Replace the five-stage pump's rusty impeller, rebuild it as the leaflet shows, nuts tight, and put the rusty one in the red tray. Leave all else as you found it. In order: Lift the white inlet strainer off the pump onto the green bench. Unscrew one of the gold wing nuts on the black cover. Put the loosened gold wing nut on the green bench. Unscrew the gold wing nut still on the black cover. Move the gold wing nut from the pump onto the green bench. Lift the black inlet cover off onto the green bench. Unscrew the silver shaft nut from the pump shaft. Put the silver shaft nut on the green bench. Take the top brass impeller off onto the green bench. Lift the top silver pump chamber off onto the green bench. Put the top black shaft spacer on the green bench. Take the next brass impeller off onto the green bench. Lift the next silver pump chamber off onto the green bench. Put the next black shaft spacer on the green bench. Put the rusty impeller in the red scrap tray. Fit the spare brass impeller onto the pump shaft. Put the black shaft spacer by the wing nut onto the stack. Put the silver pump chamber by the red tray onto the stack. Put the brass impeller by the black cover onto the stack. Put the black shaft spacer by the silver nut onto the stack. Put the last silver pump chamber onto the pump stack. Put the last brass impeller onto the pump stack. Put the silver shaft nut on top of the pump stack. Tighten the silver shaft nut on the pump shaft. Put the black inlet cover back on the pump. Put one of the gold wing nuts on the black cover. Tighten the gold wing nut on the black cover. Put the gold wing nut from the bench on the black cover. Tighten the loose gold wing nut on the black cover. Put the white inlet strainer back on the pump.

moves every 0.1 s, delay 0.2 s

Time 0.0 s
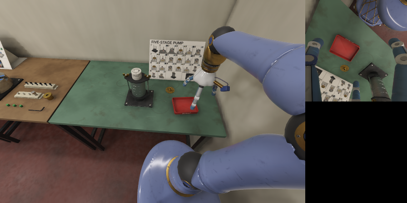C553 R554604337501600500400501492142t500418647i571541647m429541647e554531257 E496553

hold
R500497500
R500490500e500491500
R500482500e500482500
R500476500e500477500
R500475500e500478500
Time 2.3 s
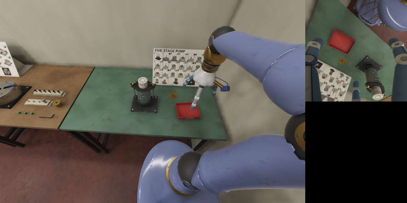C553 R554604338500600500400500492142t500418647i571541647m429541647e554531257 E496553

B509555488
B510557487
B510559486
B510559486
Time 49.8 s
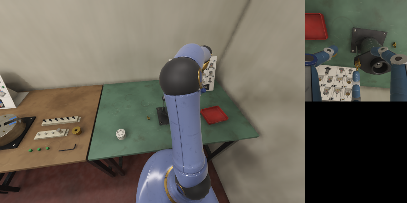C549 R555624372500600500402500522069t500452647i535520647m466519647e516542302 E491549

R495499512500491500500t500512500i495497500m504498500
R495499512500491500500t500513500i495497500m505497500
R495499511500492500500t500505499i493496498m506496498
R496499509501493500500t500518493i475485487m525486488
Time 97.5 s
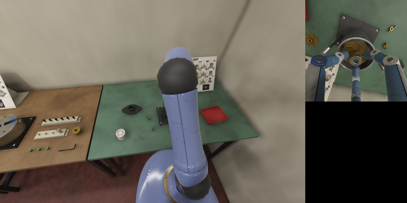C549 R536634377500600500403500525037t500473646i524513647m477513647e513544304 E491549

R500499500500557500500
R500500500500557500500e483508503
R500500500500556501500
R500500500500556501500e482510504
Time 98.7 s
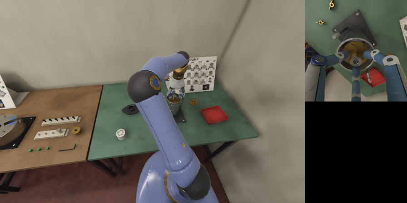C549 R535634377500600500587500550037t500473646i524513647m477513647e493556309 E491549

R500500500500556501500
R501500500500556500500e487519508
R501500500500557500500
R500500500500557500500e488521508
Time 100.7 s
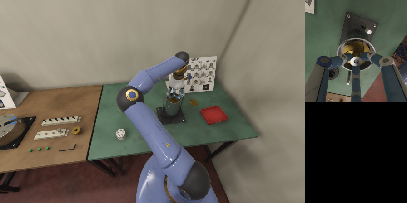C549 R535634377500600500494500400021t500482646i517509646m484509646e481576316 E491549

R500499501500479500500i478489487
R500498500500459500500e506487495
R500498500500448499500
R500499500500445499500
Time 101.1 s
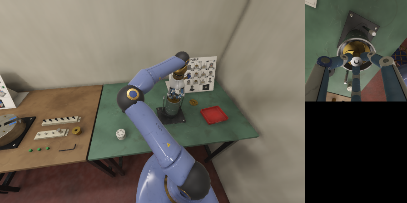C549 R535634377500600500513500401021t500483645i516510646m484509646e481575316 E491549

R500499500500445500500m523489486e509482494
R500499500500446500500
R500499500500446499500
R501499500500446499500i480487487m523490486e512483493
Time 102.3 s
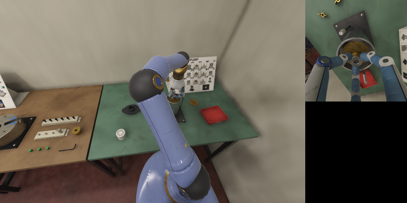C549 R535634377500600500561500579020t500482646i516509646m483508646e496554308 E491549

R500500501500446500500e517489496
R500500501500446500500
R500500501500446500500
R499500501500446500500e514493497
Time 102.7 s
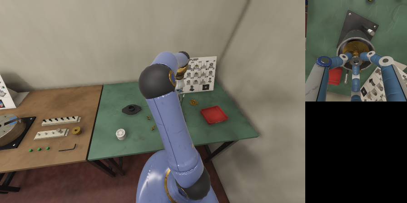C549 R536634377500600500487500599020t500482646i516508646m484509646e503549306 E491549

R499500500500446500500
R499500500500446500500i478490487m522491487
R499500500500446500500
R499500500500449500500e510496498
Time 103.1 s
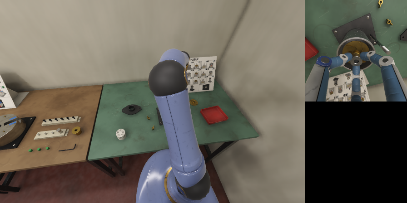C549 R536634377500600500421500561020t500482646i517508646m484509646e510545304 E491549

R499499500500468500500
R499498500500488500500
hold
hold
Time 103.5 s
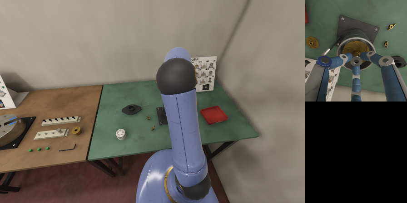C549 R536633377500600500400500508020t500482646i517508646m484509646e514544303 E491549

hold
R499490500
R498479500i478491487m522490487
R494472501
R487472503500502500500
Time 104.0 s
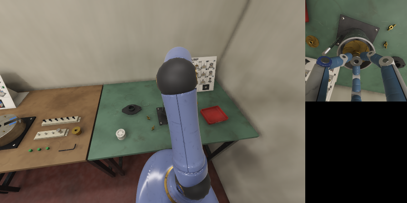C549 R536632377500600500400500507020t500482646i517508646m484509646e515543303 E491549

R472480508500503500500
R458490511500505500500
R448498514500506500500
R446504514500506500500e476514510
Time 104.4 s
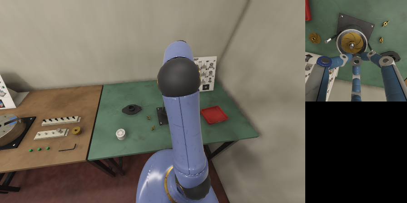C549 R527621379500600500401500510020t500482646i517509646m484510646e512543301 E491549

R449514513500507501500e474517512
R453524512500507501500
R462536510500507501500
R470545507500507501500i477491487
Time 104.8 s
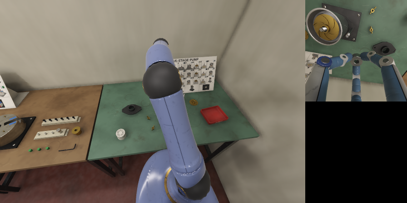C549 R506624385500600500402500520020t500482646i517509646m484510646e502549305 E491549

R479551505500507500500
R485554504501507500500
R488556503501506501500e484521513
R491555502501505501500e485523514
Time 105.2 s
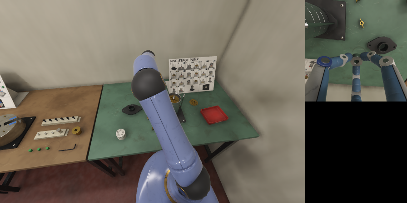C549 R494640388501600499404501528020t500483645i516509646m484510646e497555310 E491549

R494556502501503500500e488524514
R497556501501502500500e491525515
R500551500e493523514
R501543500
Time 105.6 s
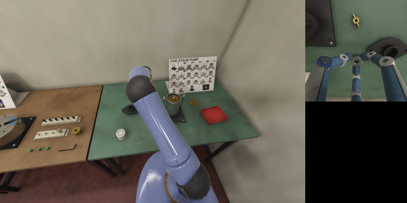C549 R490664389500600499406500535020t500483645i516509646m484510646e490565316 E491549

R502532500
R501522499
R501511500
hold
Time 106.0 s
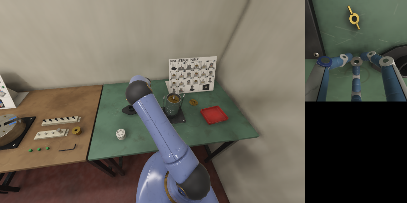C549 R489683389500600500407500536020t500483645i516509646m484510646e488574321 E491549

hold
R500502500t500511495i482493491m517492491
Rt500504499i494498498m506497498
Rt500499500i501500500m499500500
Rt500499500i501501500m499501500
Rt500498500i501501500m499501500
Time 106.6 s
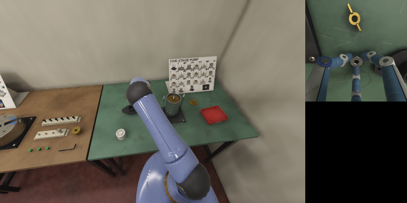C549 R489685389500600500407500536022t500482646i517510646m483510646e488576322 E491549

R501501500t500498500i502501500m498501500
R500494500t500494500i505503500m495503500
R500485500t500490501i508505501m492505501
R500475500t500492501i506504501m494503501
R500471500t500496500
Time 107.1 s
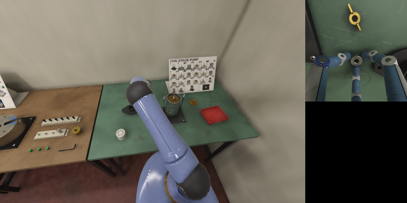C549 R489684389500600500407500536031t500477646i521512646m480512646e488575322 E491549

R500475500t500499500i501501500m499500500
R501482500
R500490500
hold
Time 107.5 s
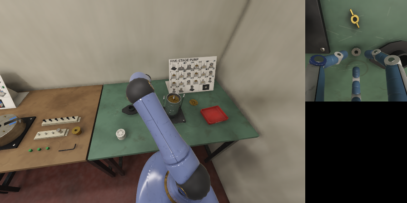C549 R489673389500600500407500536042t500471646i525515647m475514647e490569319 E491549

hold
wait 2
Rt500492503i506504503m493504503
Rt500475505i521512504m478513504
Rt500461503i536521502m464521502
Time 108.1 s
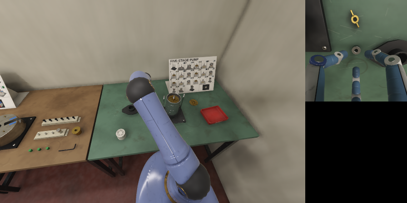C549 R489672389500600500407500536042t500471646i525515646m475514647e490568318 E491549

Rt500458497i538522497m462522497
Rt500471495
hold
Rm495503498
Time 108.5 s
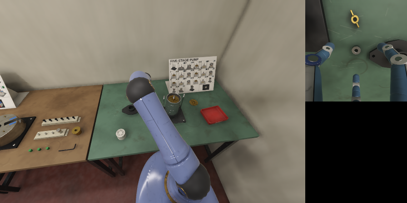C549 R489672389500600500407500536118t500433650i558534650m442533651e490568318 E491549

hold
hold
R502491500t500506500i498498500m502499500e498497496
R503480499t500513500i493496500m507496500
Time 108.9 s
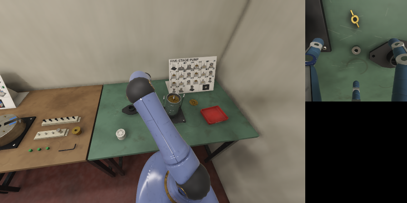C549 R489672389500600500407500536142t500418647i570541647m429541647e490568318 E491549

R505470499t500512500i490494500m510494500
R507463498t500509500i490494500m510494500
R508459498t500506500i490495500m510495500
R508458498t500504500i490494500m510495500
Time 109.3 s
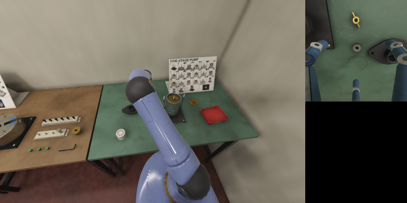C549 R491663389500600500407500536125t500431647i562535647m438536647e492563314 E491549

R509458498t500504500i490494500m510494500
R510459498t500506500i490494500m509494500e508487490
R512460497t500507500i490494500m510494500
R514460496t500508500i490494500m510494500
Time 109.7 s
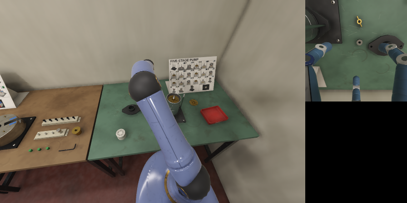C549 R494647388500600501407500536106t500436647i551529647m448530647e495557311 E491549

R520463495t500508500i490494496m510494497
R525467494t500509499i490494491m510494492
R531475493t500508500i489494488m510494489
R537483491t500509499i490494490m511494489
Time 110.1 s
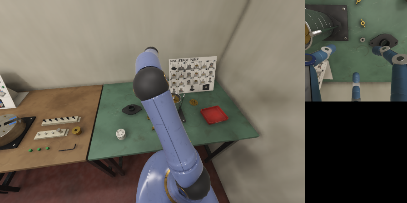C549 R502629386500600501407500536077t500447647i537521645m462522645e502549305 E491549

R540491490t500511493i490495494m510494493e514490494
R541496489t500512489i491495497m509495496e513492495
R541500489t500512488i494497499m506497499e513493496
R540501490t500511493i495497500m505497500
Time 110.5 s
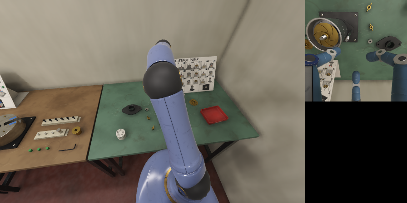C549 R515623383500600501407500536052t500458645i526515634m474515634e507545302 E491549

R534505491t500508496i497498500m504498500
R525510494t500506499
R516520496t500505500
R509529498t500505500
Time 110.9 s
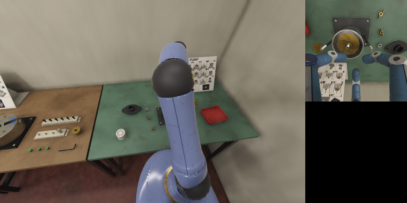C549 R531624378500600500407499536032t500472633i519511633m481511633e512543301 E491549

R504531499t500503499i498499499m502499499
R501528499t500507497i491495495m508495495
R500522499t500501499i498499499m502499499
R500515500t500500501i502501501m498501501
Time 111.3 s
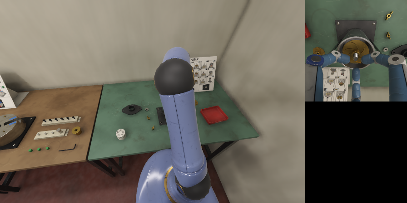C549 R536634377500600500407500536026t500478633i518510633m482510632e513544304 E491549

R500508500
Ri506503504
Ri506504506
Ri507504507
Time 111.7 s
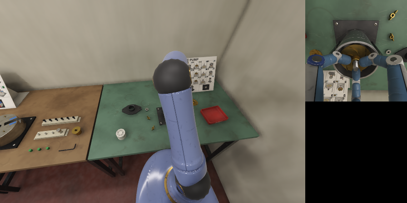C549 R536640377500600500407500536020t500480632i513508628m484510632e513546306 E491549

Rt500503501i504502506m502499501
Rt500505501i497499505m507496501
Rt500505500i498499504m504498500
Rt500500499i500500504m505497499
Ri500499504m500500499
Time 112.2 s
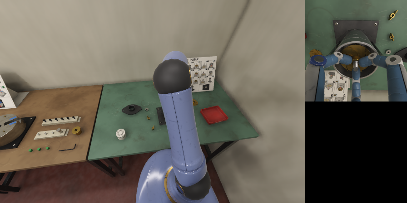C549 R536640377500600500407500536016t500482634i512507629m485509634e513546306 E491549

R500504500
Ri499500504
hold
Rt500504498i500500502m505497497
Ri500500501m506496496
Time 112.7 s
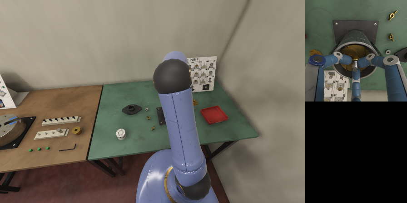C549 R535640377500600500407500536015t500481633i509505629m485509633e513545306 E491549

Rt500504498
Rm505497497
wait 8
R501502501t500502500i499500501m502498499
R501500501t500500501i499500500m501500500
R501499501t500499500i501500500m499500500
R500497501t500498500i502501500m498501500
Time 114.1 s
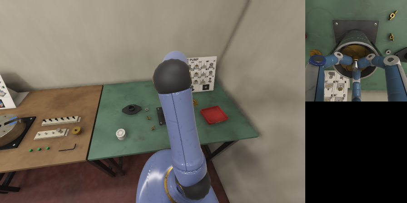C549 R535640377500600500407500536014t500482632i509506628m486509633e513545306 E491549

R500496500t500497499i503501500m497501500
R500495500i502501500
R500496500t500499500i504502502m498501500
R500496500i505503503e497501500
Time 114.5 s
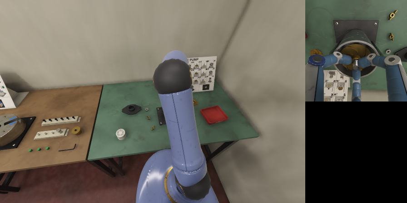C549 R536639377500600500407500536018t500480632i511506628m484510633e513545305 E491549

Rm499500500
Ri503502503
Ri502501502
hold
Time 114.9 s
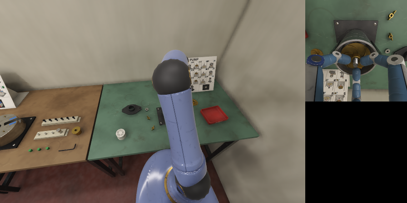C549 R535638377500600500407500536023t500479632i516509631m483511633e512545305 E491549

hold
R500503500
R500506500
R500508500
R500508500
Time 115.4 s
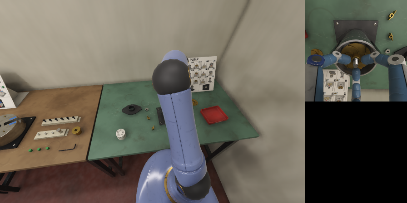C549 R535639377500600500407500536025t500479632i517510632m482511633e512545305 E491549

R500505500
Rt500499501i501501500m499500500
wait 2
Rt500505501i496498501m504497500
Ri492496501m508495500
Ri495497501m504498500
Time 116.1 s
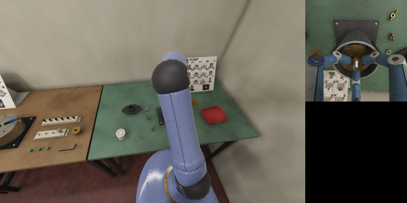C549 R536640377500600500407500536024t500480632i517510632m482510632e512546306 E491549

R500502500t500502498i497498498m503498498
Rt500508494i489494491m511494491
Rt500514490i482489483m518490484
Rt500515490i480488482m520489483
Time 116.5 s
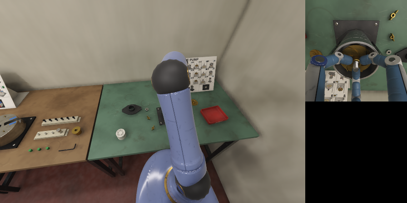C549 R536641377500600500407500536018t500483633i514508633m485508633e512546306 E491549

hold
hold
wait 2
R499492500
R499482500
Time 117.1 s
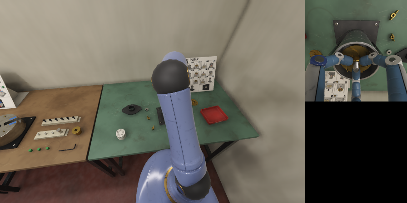C549 R536641377500600500407500536016t500484632i514508632m486508632e512546306 E491549

R499472500
R498468499
R493466496
R484469491
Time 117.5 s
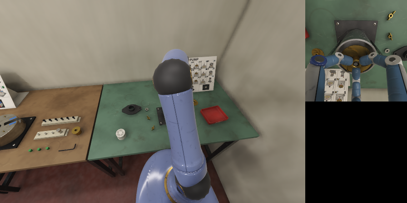C549 R535635377500600500407500536016t500484632i514508632m486508632e513544304 E491549

R471479483
R460491475e495489472
R455499472
R453504471
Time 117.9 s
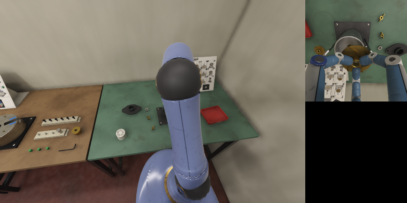C549 R529623373500600501407500536016t500484632i514508632m486508632e514540295 E491549

R454511472
R456518473
R460526475
R463532476499500501500
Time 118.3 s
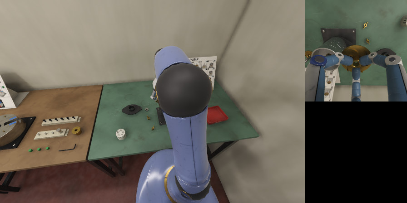C549 R508625360501600501407500536016t500484632i514508632m486508632e513536283 E491549

R466537479
R469541481
R471542482e474510504
R472543482
